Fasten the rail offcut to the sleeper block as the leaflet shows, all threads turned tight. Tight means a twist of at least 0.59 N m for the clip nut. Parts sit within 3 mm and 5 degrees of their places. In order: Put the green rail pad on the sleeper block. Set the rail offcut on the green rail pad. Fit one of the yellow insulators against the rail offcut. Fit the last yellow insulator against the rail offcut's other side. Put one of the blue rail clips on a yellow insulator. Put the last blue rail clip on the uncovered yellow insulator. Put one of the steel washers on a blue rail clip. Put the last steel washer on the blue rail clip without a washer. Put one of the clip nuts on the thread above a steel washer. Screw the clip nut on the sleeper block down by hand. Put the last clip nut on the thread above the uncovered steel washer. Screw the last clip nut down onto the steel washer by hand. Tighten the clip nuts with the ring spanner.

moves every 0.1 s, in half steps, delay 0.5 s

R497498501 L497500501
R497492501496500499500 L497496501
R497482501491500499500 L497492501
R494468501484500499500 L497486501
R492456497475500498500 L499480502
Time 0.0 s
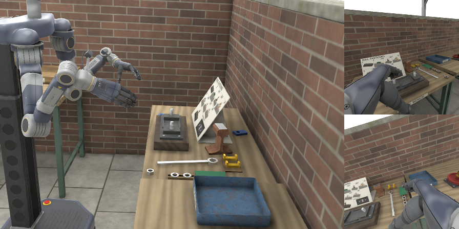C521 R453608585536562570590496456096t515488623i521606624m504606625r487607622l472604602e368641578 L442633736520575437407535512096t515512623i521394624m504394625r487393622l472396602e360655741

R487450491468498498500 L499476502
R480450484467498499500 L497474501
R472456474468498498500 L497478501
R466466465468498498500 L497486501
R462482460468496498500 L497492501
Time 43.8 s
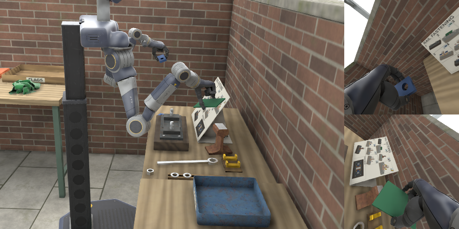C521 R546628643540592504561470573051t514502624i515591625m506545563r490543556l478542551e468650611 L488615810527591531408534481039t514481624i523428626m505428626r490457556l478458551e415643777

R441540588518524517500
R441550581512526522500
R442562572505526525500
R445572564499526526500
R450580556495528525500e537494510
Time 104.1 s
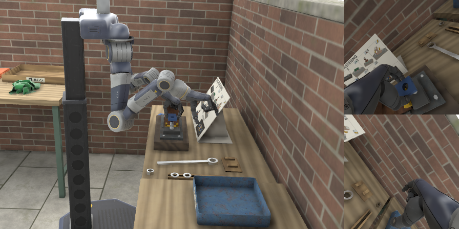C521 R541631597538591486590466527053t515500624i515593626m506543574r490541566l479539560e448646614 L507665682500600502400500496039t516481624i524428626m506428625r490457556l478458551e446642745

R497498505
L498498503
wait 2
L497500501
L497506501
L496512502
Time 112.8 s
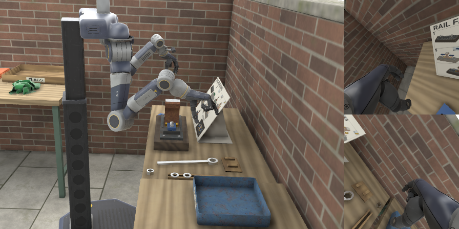C521 R541630598538591486590466527053t515500624i515593626m506543574r490541566l479539560e448646614 L503635795501600502434502425060t515491624i524416625m506416625r490459566l479461559e431639767

B480443502
B480443503
B481446503
B483451502
B485459502
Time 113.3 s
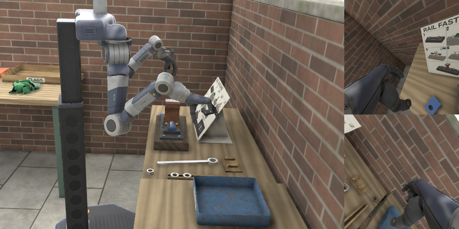C521 R539630581539591486590466527053t515500624i515593626m506543574r490541566l479539560e446646598 L501635779501600502434502425060t515491624i524416625m506416625r490459566l479461559e429639750

B489469501
B493480501
hold
hold
hold
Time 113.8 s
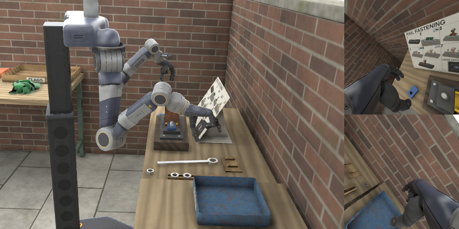C521 R537631547539591487590466528053t515500624i515593626m506543574r490541566l479539560e444646561 L497634744501600502435502424060t515491624i524416625m506416625r490459566l479461559e425639714

hold
hold
L497494493500500500500
L498498496
hold
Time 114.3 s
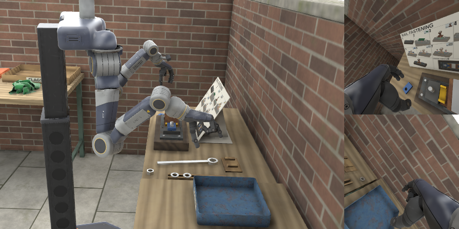C521 R537631541539591487590466528053t515500624i515593626m506543574r490541566l479539560e444646556 L496634738501600502435502424060t515491624i524416625m506416625r490459566l479461559e424639709

hold
hold
L497506512501498498500
L495516528502496497500
L495530547504494493500
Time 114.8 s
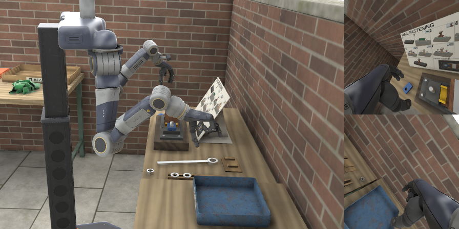C521 R537631540539591487590466528053t515500624i515593626m506543574r490541566l479539560e444646556 L496634738501600502435502424060t515491624i524416625m506416625r490459566l479461559e424639709

L494540563506492492500
L492546569507490493500
L493550568506490494500
L495554564503490495500
L495558562502490497500
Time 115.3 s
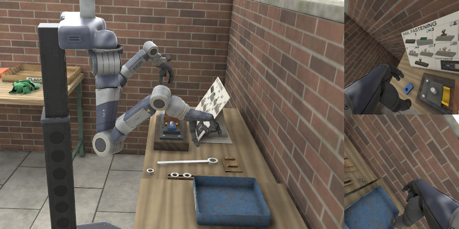C521 R537630541539591487590466528053t515500624i515593626m506543574r490541566l479539560e444646556 L496636741501600503437503423060t515491624i524416625m506416625r490459566l479461559e423640708

L494564556501490498500
L496568548501492498500
L496572541500492500500e494500498
L497576534500490500500e496500502
L497578527498490503500
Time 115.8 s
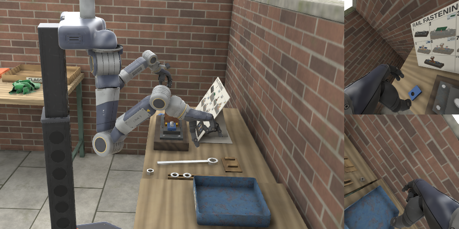C521 R537630541539591487590466528053t515500624i515593626m506543574r490541566l479539560e444646556 L495651761507600507445510417060t515491624i524416625m506416625r490459566l479461559e418643702

L498580518495490504500
L499572512492490504500
L500564507494492506500
L499542504496496502500
L497522501497498501500
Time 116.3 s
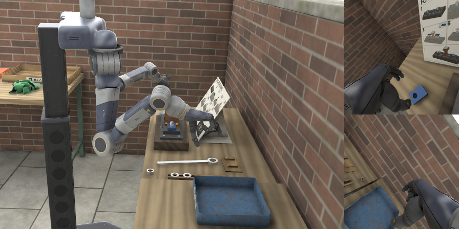C521 R537630541539591487590466528053t515500624i515593626m506543574r490541566l479539560e444646556 L494672773505600507452509413060t515491624i524416625m506416625r490459566l479461559e417643702

L498508499
hold
hold
hold
hold
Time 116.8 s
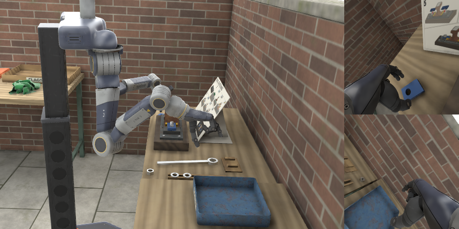C521 R537630541539591487590466528053t515500624i515593626m506543574r490541566l479539560e444646556 L494688776501600502457502410060t515491624i524416625m506416625r490459566l479461559e419642703

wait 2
L498508499
L500516500
L500526500
L500532500502498501500
L498532499
L499524497
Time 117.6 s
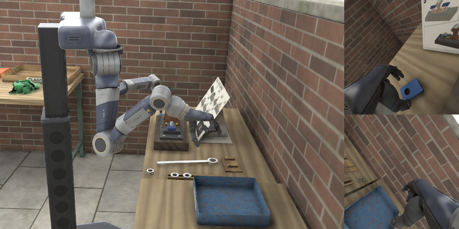C521 R537630541539591487590466528053t515500624i515593626m506543574r490541566l479539560e444646556 L494690776501600501458502409060t515491624i524416625m506416625r490459566l479461559e420642703

L498516499
L498508499
L498502499
hold
hold
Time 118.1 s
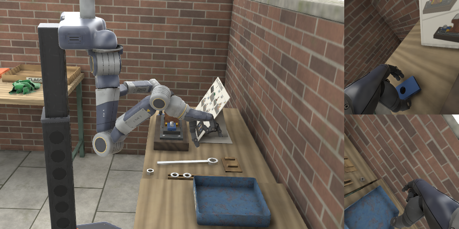C521 R537630541539591487590466528053t515500624i515593626m506543574r490541566l479539560e444646556 L495697776500600502459502409060t515491624i524416625m506416625r490459566l479461559e420642703

Lt500495500i500505500m500505500
hold
Lt500495500i500505500m500505500
Lt500495500i500505500m500505500
Li500505500m500505500
Lt500496500i500505500m500505500
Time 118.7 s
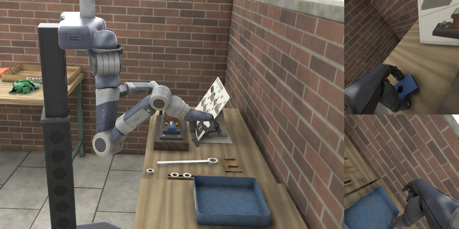C521 R537630541539591487590466528053t515500624i515593626m506543574r490541566l479539560e444646556 L495700776500600502459502409059t515490624i524417625m506417625r490459566l479461559e421642703

Lt500496500i500505500m499500500
Lt500496500i500499500m500499500
Lt500499500
Lt501486498i499508499m500508498r500500499l500500499
Lt502471493i498516497m500515496r500500497l500500497
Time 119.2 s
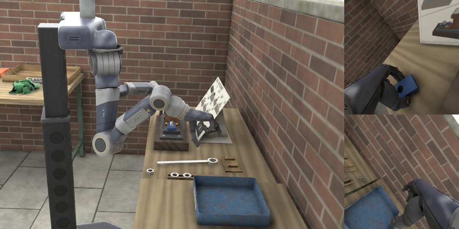C521 R537630541539591487590466528053t515500624i515593626m506543574r490541566l479539560e444646556 L495699776500600502459502409045t515484624i524425625m506425625r490459566l479461559e421642703

Lt504460486i498521494m499520493
Li498520495r500500497l501499497
Lt504459485i498521494m499520493r500500497l501499498
Lt504460485r500500497l501499498
Lr500500497l500500498
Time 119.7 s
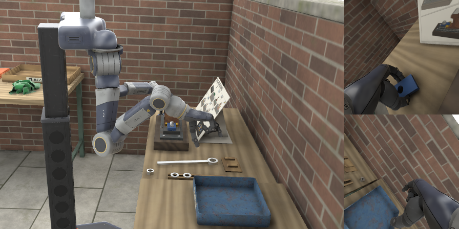C521 R537630541539591487590466528053t515500624i515593626m506543574r490541566l479539560e444646556 L495699775500600502459502409041t515482624i524426625m506426625r490459565l479461559e421642703

hold
L499496502r500499497l500500498
L498490499
L498474499501502498500
L498456499r499499498l500499499
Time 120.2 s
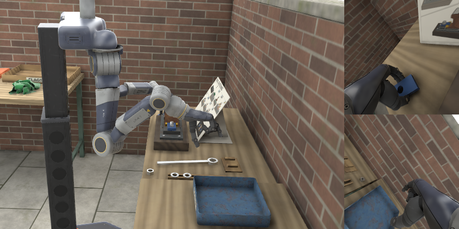C521 R537630541539591487590466528053t515500624i515593626m506543574r490541566l479539560e444646556 L495699776500600502459502409039t515480624i524427625m506427625r490459560l479460554e421642703

L499438494506510494500
L499420487514522490500e472508481
L500412478521530487500
L503414466522538486500
L507420454518542491500
L510426446515540496500
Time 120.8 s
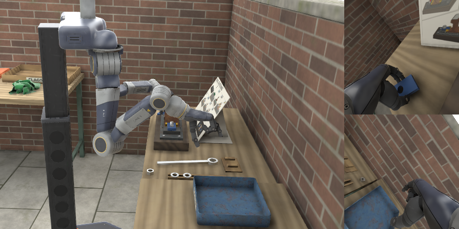C521 R537630541539591487590466528053t515500624i515593626m506543574r490541566l479539560e444646556 L495693776501600503457503410039t515481624i524427625m506427625r490458557l478459552e419643702

L514438437509540501500
L516450429503542502500
L518462423502542504500
L518474416501542506500
L520486412496542509500
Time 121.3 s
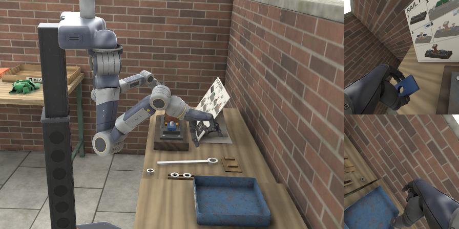C521 R537630541539591487590466528053t515500624i515593626m506543574r490541566l479539560e444646556 L496673769514598517434522428039t515481624i524427625m506427625r490458556l478459551e412646694

L522496414492542516500e503494531
L521506422489538519500e508490546
L518518435488534521500
L512522453489528517500
L506516473492518512500
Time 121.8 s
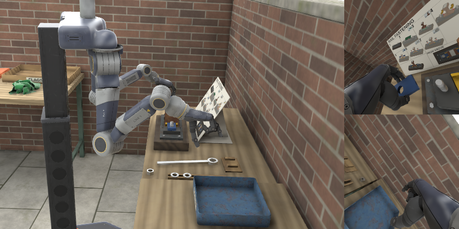C521 R537630541539591487590466528053t515500624i515593626m506543574r490541566l479539560e444646556 L502661746518597514409522464039t515481624i524427625m506427625r490458556l478459551e411646690

L502508487496508507500
hold
L498498499498502499500
hold
hold
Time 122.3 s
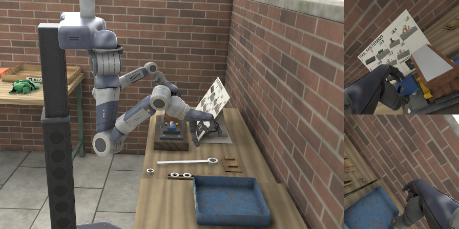C521 R537630541539591487590466528053t515500624i515593626m506543574r490541566l479539560e444646556 L506664729505600502400505492039t515481624i524427625m506427625r490458556l478459551e413644699

hold
hold
hold
L497502498499498502500
L497508498498498503500
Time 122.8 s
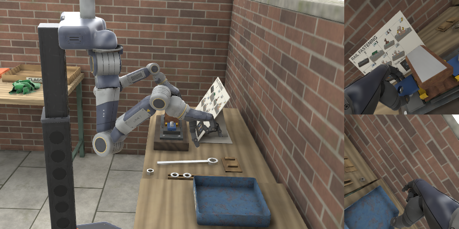C521 R537630541539591487590466528053t515500624i515593626m506543574r490541566l479539560e444646556 L507666727502600500400502497039t515481624i524427625m506427625r490458556l478459551e414644701

L497510498
L498512499499498502500
L498518499
L497524498
L496528499
L497528501
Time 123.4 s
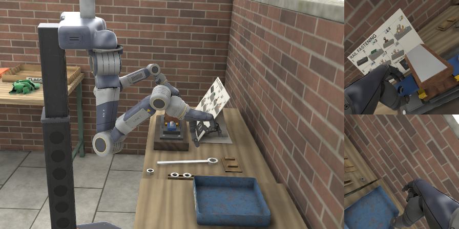C521 R537630541539591487590466528053t515500624i515593626m506543574r490541566l479539560e444646556 L507667727500600499400500496039t515481624i524427625m506427625r490458556l478459551e414644700

L498524499
L498518499
L497510501
L497504501
L498502499
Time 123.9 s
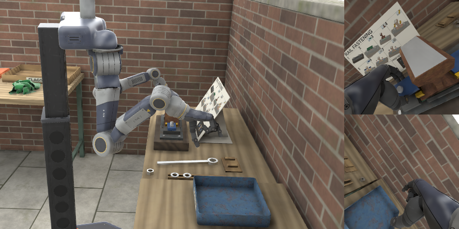C521 R537630541539591487590466528053t515500624i515593626m506543574r490541566l479539560e444646556 L506674727500600498400500495039t515480624i524427625m506427625r490458556l478459551e414645698

hold
hold
L498502499t502479495i498511498m500510497
Lt501500500i500500501m500501500
Lt500501500i500498500m500499500
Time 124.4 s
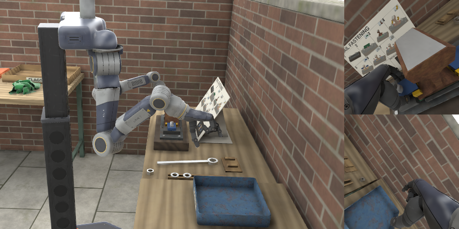C521 R537630541539591487590466528053t515500624i515593626m506543574r490541566l479539560e444646556 L506678727500600499400500495039t515481624i524427625m506427625r490458556l478459551e413645696

Lt500502500i500497500m500497500
Lt500502500i500496500m500496500
Lt500508500i500492500m500492500r500501502l500501502
Lt500510499i500488499m500488500r501503503l500501504
Lt500506500i500488499m500489500r500501506l500501503
Lt500501500i500495500m500491500r500500504l501501505
Lt500498501i500502501r500501503
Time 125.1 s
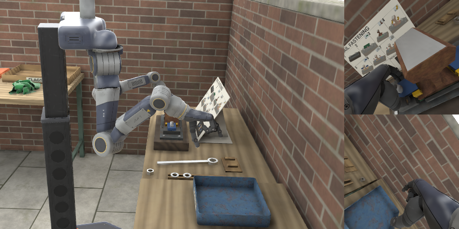C521 R537631541539591487590466528053t515500624i515593626m506543574r490541566l479539560e444646556 L507678727500600499400500495043t515483624i524425625m506425625r490458556l478459551e413645696

Li500505501m500496501r500500502l501501504
Lm500500501r500500504
Lt501494500i499502500m500503501r500499503
Lt501484498i499505499m500508499r500499499l500499498
Lt502474496i499511499m500514498r500500497l501500497
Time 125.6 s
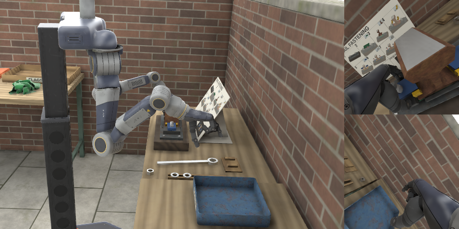C521 R537630541539591487590466528053t515500624i515593626m506543574r490541566l479539560e444646556 L506678727500600498400500495065t515492624i524412625m506413624r490460562l478460556e413645696

L497496501t501481497i499510499m500513498r500500497l501500497
L498488499t501487498i500508500m500508500r500500497l501500498
L501470498t500497500i500504500m500501501r500500497l500500498
L501448498502502497500t499504500i501500500m500497501l500500498
L500450500r500499499l500499499
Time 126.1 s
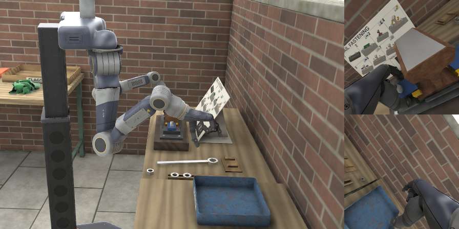C521 R537630541539591487590466528053t515500624i515593626m506543574r490541566l479539560e444646556 L507678727500600499400500495054t515485624i523418625m506413625r490460565l479461559e413645696

L497476501t499506500i500497500m500499500r500499505l500500505
Lt500509500i500494500m500496500r499499505
hold
Lr500500502
L498498499
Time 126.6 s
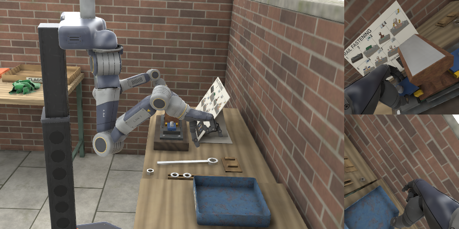C521 R537630541539591487590466528053t515500624i515593626m506543574r490541566l479539560e444646556 L507671727501600499400501496043t515480624i524423625m506421625r490460560l479461555e414644698

Lr500501501
hold
L497506501500498500500
L499512502501494498500
L499520502501492498500
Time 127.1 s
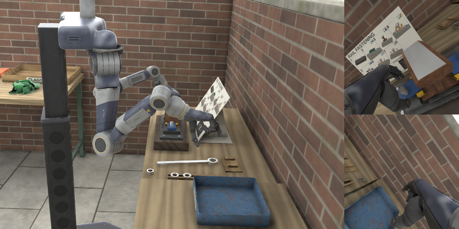C521 R537630541539591487590466528053t515500624i515593626m506543574r490541566l479539560e444646556 L507670727501600499400501496058t515489624i524417625m506416625r490459566l479461560e414644698

L499526502501490498500
L499524502
L498520499
L498516499
L498510499
L497504501
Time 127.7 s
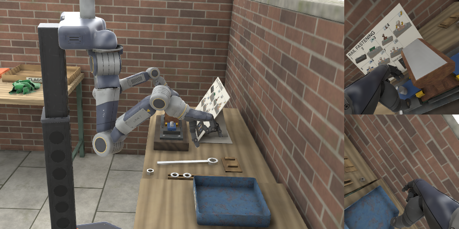C521 R537630541539591487590466528053t515500624i515593626m506543574r490541566l479539560e444646556 L507673727501600500400501491058t515490624i524417625m506416625r490460566l479461560e413645695

hold
L498500499
hold
Lt500498500i500502500m500501500
Lt500494500i500505500m500505500
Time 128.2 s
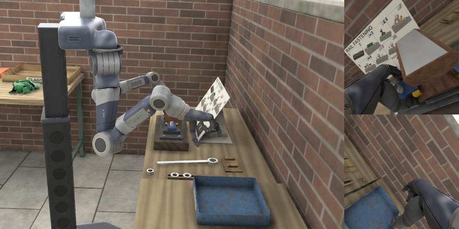C521 R537630541539591487590466528053t515500624i515593626m506543574r490541566l479539560e444646556 L507678727502600500401502489058t515490624i524417625m506416625r490460566l479461560e413646693

Li500505500
Lt500495500i500505500m500505500
Lt500496500i500505500m500505500
Lt500496500i500505500m500505500
Lt500501500i500505500m500505500
Lt500501500i500501500m500500501
Lt500492499i499504499m500503499r500500499l500500499
